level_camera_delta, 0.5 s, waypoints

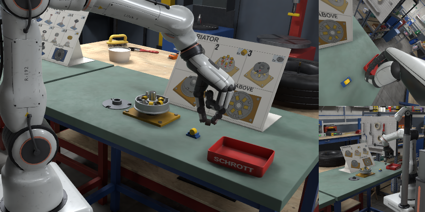R 174 423 1034, -7 100 -4, 97 6 -25, 0, tips 28 48 178, 32 80 179, 8 57 91, -14 57 93, -30 55 85. Base. Camera 1376, 2 36 93, 100 -6 0

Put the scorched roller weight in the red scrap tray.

R580517422506464493500t501506498i499494498m500500500r500500499l500500500 B500500500
